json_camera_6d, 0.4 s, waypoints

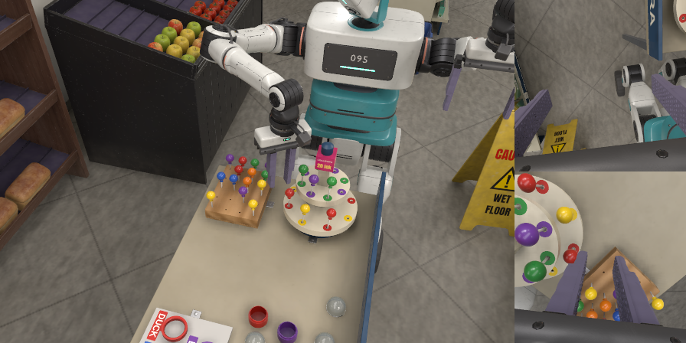R 57 21 1222, -3 74 68, -94 21 -27, 33. L 531 -153 1148, 0 73 68, -97 -17 18, 128. Base. Camera 1027, 0 -73 -68
{"right": {"position": [0.057, 0.021, 1.222], "rotation": [0.343, 0.642, -0.685, -0.939, 0.213, -0.271], "gripper": 0.033}, "left": {"position": [0.531, -0.153, 1.148], "rotation": [-0.252, 0.661, -0.706, -0.968, -0.173, 0.184], "gripper": 0.128}, "base": [0.000, 0.000, 0.000]}

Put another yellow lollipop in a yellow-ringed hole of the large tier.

{"right": {"position": [-0.012, 0.068, 1.313], "rotation": [0.472, 0.599, -0.647, -0.882, 0.323, -0.344], "gripper": 0.033}, "left": {"position": [0.531, -0.153, 1.148], "rotation": [-0.252, 0.662, -0.706, -0.968, -0.172, 0.185], "gripper": 0.128}, "base": [0.000, 0.000, 0.000]}
